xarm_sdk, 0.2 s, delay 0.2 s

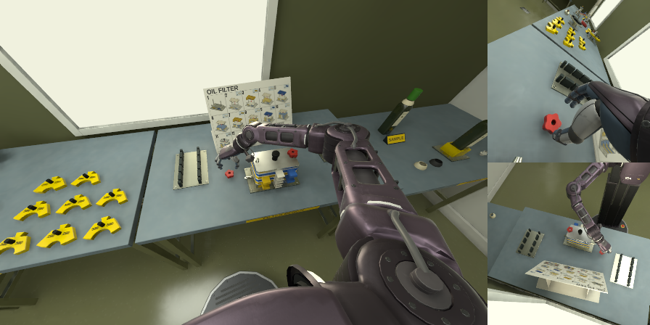R 540 -113 73, 0 0 -100, 42 91 0, 50, tips 12 8 104, 20 70 105, 5 70 105, -8 34 55, -18 33 50. Base. Head -20 50. Camera 124 -29 601, 60 -22 -77, -34 -94 0
arm.set_servo_cartesian([539.5, -113.2, 73.4, -179.9, 0.1, 155.3])
arm.set_gripper_position(529)
arm.move_thumb(12.4, 7.5, 104.1)
arm.move_index(20.1, 70.2, 105.2)
arm.move_middle(4.9, 70.4, 105.2)
arm.move_ring(-8.1, 33.6, 55.2)
arm.move_little(-18.2, 32.5, 50.1)
base.move(0.0, 0.0, 0.0)
head.move(-20.1, 50.0)

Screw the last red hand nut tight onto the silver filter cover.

arm.set_servo_cartesian([540.2, -115.3, 40.7, -180.0, -0.1, 158.9])
arm.set_gripper_position(535)
arm.move_thumb(12.7, 7.1, 104.1)
arm.move_index(20.1, 70.4, 105.2)
arm.move_middle(4.9, 70.5, 105.2)
arm.move_little(-17.5, 32.6, 49.5)
